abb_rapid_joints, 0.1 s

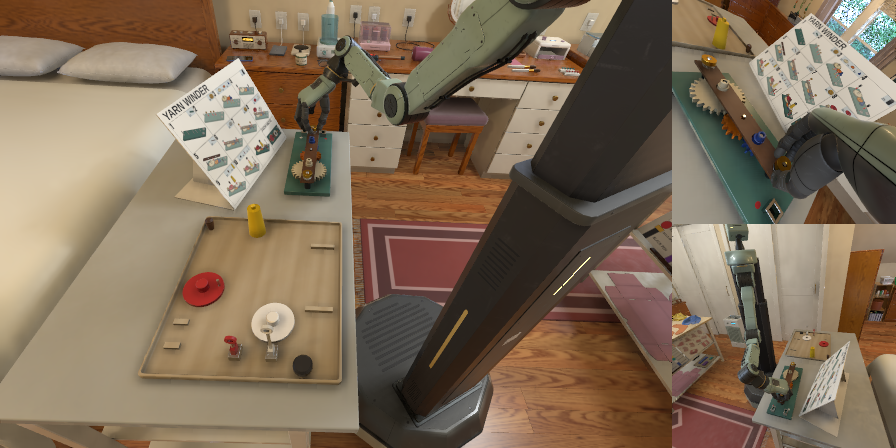R joints 2 34 66 37 -97 -82, 671 105 77, 0 0 -100, 6 100 0, 21, tips 20 37 148, 31 74 150, 8 79 150, -13 48 80. Torso joints 633. Base. Camera -282 526 630, 62 -35 -70, -45 -89 5
MoveAbsJ [1.8,34.2,66.1,37.3,-97.2,-82.3], vmax, fine, tool0;
g_MoveTo 20.6;
Set_thumb [19.6,36.8,148.5];
Set_index [31.2,73.9,149.9];
Set_middle [8.3,79.1,149.5];
Set_ring [-13.3,48.3,79.7];
Set_torso [633.0];
Set_base [0.0,0.0,0.0];

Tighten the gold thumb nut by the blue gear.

MoveAbsJ [1.5,27.5,77.6,34.1,-89.9,-64.1], vmax, fine, tool0;
g_MoveTo 2.3;
Set_thumb [22.7,64.0,137.9];
Set_index [29.1,60.8,144.9];
Set_middle [7.3,64.1,144.0];
Set_ring [-13.3,48.3,76.7];
Set_base [0.2,0.0,0.0];
